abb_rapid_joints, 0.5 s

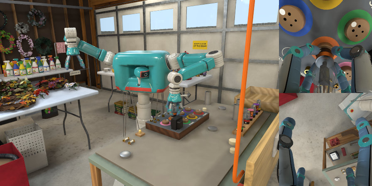R joints 116 76 -89 96 -61 98 134, 438 -310 364, 0 0 -100, 0 100 0, 126, tips 0 -73 123, 72 0 123, 0 72 123, -72 0 123. L joints 72 82 -80 119 -91 73 128, 392 350 93, 1 -1 -100, 25 97 -1, 34, tips 0 23 122, 23 0 122, 0 -24 123, -23 0 122. Torso joints 427. Base. Camera 1529 613 546, -89 -38 -27, -38 92 -4
T_ROB_R: MoveAbsJ [116.4,76.0,-89.1,96.3,-61.0,98.4,134.1], vmax, fine, tool0;
T_ROB_R: g_MoveTo 126.1;
T_ROB_R: Set_thumb [0.0,-72.6,123.2];
T_ROB_R: Set_index [72.4,0.0,123.3];
T_ROB_R: Set_middle [0.0,72.4,123.3];
T_ROB_R: Set_ring [-72.4,0.0,123.3];
T_ROB_L: MoveAbsJ [71.8,82.5,-80.1,119.0,-90.7,72.5,127.6], vmax, fine, tool0;
T_ROB_L: g_MoveTo 34.2;
T_ROB_L: Set_thumb [0.0,23.4,121.6];
T_ROB_L: Set_index [23.4,0.0,122.2];
T_ROB_L: Set_middle [0.0,-24.2,122.5];
T_ROB_L: Set_ring [-23.1,0.0,122.0];
Set_torso [427.1];
Set_base [0.0,0.0,0.0];

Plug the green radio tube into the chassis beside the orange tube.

T_ROB_R: MoveAbsJ [116.5,75.9,-89.1,96.4,-61.0,98.4,134.1], vmax, fine, tool0;
T_ROB_R: Set_thumb [0.0,-72.5,123.2];
T_ROB_R: Set_index [72.3,0.0,123.3];
T_ROB_R: Set_ring [-72.3,0.0,123.3];
T_ROB_L: MoveAbsJ [79.9,88.0,-73.2,119.1,-79.0,83.4,119.3], vmax, fine, tool0;
T_ROB_L: g_MoveTo 56.1;
T_ROB_L: Set_thumb [0.0,34.7,123.1];
T_ROB_L: Set_index [34.8,0.0,123.2];
T_ROB_L: Set_middle [0.0,-35.2,122.5];
T_ROB_L: Set_ring [-34.5,0.0,123.0];
